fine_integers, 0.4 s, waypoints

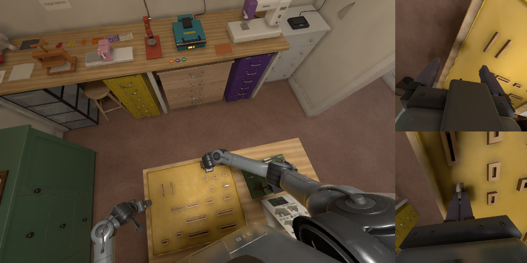R 313 -134 39, 0 0 -100, -98 19 0, 6. L 241 300 158, 0 0 -100, 7 -100 0, 93. Base. Head -23 69. Camera 211 -22 1050, 33 -14 -93, -39 -92 0
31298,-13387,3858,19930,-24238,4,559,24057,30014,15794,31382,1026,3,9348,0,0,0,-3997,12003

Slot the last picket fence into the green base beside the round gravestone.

30644,-15232,7712,19933,-24235,8,0,24056,30017,15796,31392,902,-30,9348,-21,60,0,-3994,12003
